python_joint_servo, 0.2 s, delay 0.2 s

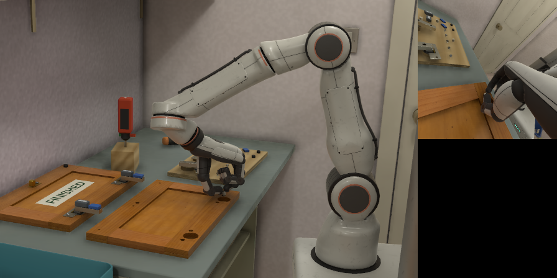R joints 2 8 115 -65 120 111, 378 -125 825, -13 -9 -99, -84 -53 16, 0, tips 24 54 154, 26 79 156, 9 62 98, -14 58 87, -30 56 79. Torso joints 317. Camera 274 1383 1391, 10 -96 -26, -99 -11 3
arm.servo_j([0.030, 0.135, 2.013, -1.135, 2.091, 1.942])
arm.gripper.move(0.000)
arm.move_thumb(0.024, 0.054, 0.154)
arm.move_index(0.026, 0.079, 0.156)
arm.move_middle(0.009, 0.062, 0.098)
arm.move_ring(-0.014, 0.058, 0.087)
arm.move_little(-0.030, 0.056, 0.079)
torso.move(0.317)

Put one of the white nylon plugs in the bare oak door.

arm.servo_j([0.029, 0.139, 2.016, -1.129, 2.082, 1.952])
arm.move_thumb(0.025, 0.056, 0.153)
arm.move_index(0.026, 0.078, 0.155)
arm.move_middle(0.009, 0.062, 0.097)
arm.move_ring(-0.014, 0.059, 0.086)
arm.move_little(-0.029, 0.057, 0.078)
